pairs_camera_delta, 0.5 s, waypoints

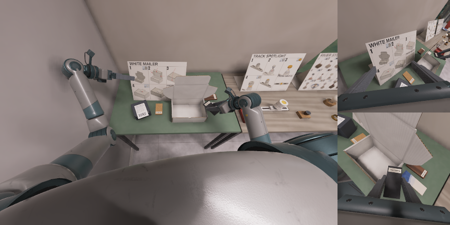R 295 -39 769, -30 5 95, 80 -53 28, 54. L -267 -222 702, 60 -12 79, 78 31 -55, 128. Base. Camera 784, 0 -48 -87

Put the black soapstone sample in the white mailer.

R: position x=-151 y=-15 z=+32 rotation rx=-0.1 ry=-17.1 rz=-29.8 grip=-10 | L: position x=+0 y=+0 z=+0 rotation rx=+0.1 ry=+0.1 rz=+0.0
